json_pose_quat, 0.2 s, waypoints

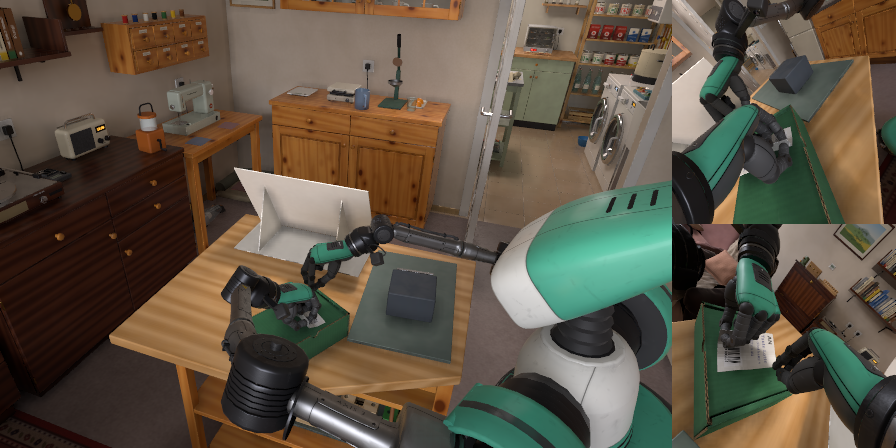R 622 -47 115, 20 25 -95, 64 70 32, 0, tips 15 43 122, 25 49 125, 4 50 125, -10 42 59, -22 41 53. L 559 32 84, -10 -22 -97, 4 97 -23, 0, tips 17 -39 106, 19 -50 108, 6 -45 63, -10 -43 56, -22 -42 51. Base. Camera -7 564 791, 59 -64 -49, -72 -69 3
{"right": {"position": [0.622, -0.047, 0.115], "rotation": [0.050, 0.354, 0.921, 0.155], "gripper": 0.000, "thumb": [0.015, 0.043, 0.122], "index": [0.025, 0.049, 0.125], "middle": [0.004, 0.050, 0.125], "ring": [-0.010, 0.042, 0.059], "little": [-0.022, 0.041, 0.053]}, "left": {"position": [0.559, 0.032, 0.084], "rotation": [0.049, -0.025, -0.992, 0.113], "gripper": 0.000, "thumb": [0.017, -0.039, 0.106], "index": [0.019, -0.050, 0.108], "middle": [0.006, -0.045, 0.063], "ring": [-0.010, -0.043, 0.056], "little": [-0.022, -0.042, 0.051]}, "base": [0.000, 0.000, 0.000]}

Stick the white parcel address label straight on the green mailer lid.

{"right": {"position": [0.636, -0.031, 0.110], "rotation": [0.053, 0.299, 0.936, 0.175], "thumb": [0.019, 0.068, 0.110], "index": [0.021, 0.037, 0.119], "middle": [0.004, 0.038, 0.118], "ring": [-0.010, 0.043, 0.057], "little": [-0.022, 0.042, 0.052]}, "left": {"position": [0.560, 0.030, 0.083], "rotation": [0.020, -0.002, -0.993, 0.119], "thumb": [0.021, -0.056, 0.096], "index": [0.023, -0.032, 0.092], "little": [-0.021, -0.041, 0.051]}}
